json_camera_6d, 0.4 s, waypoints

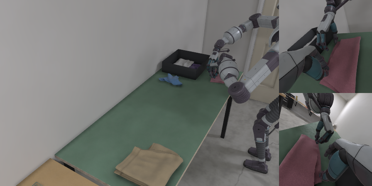R 686 -231 2351, -14 93 34, -60 19 -77, 60, tips 21 18 153, 30 98 154, 6 98 154. L 671 -153 2222, 1 84 54, 46 47 -75, 0, tips 20 -50 153, 30 -64 155, 6 -63 154. Base. Camera 1905, -2 -85 -52
{"right": {"position": [0.686, -0.231, 2.351], "rotation": [0.785, 0.310, -0.537, -0.604, 0.189, -0.774], "gripper": 0.060, "thumb": [0.021, 0.018, 0.153], "index": [0.030, 0.098, 0.154], "middle": [0.006, 0.098, 0.154]}, "left": {"position": [0.671, -0.153, 2.222], "rotation": [0.889, -0.258, 0.378, 0.458, 0.474, -0.752], "gripper": 0.000, "thumb": [0.020, -0.050, 0.153], "index": [0.030, -0.064, 0.155], "middle": [0.006, -0.063, 0.154]}, "base": [0.000, 0.000, 0.000]}

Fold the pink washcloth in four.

{"right": {"position": [0.686, -0.225, 2.354], "rotation": [0.785, 0.310, -0.537, -0.604, 0.189, -0.774], "gripper": 0.060, "thumb": [0.021, 0.018, 0.153], "index": [0.030, 0.099, 0.154], "middle": [0.006, 0.098, 0.154]}, "left": {"position": [0.671, -0.153, 2.222], "rotation": [0.889, -0.258, 0.378, 0.458, 0.474, -0.752], "gripper": 0.000, "thumb": [0.021, -0.051, 0.152], "index": [0.030, -0.063, 0.154], "middle": [0.006, -0.063, 0.154]}, "base": [0.000, 0.000, 0.000]}
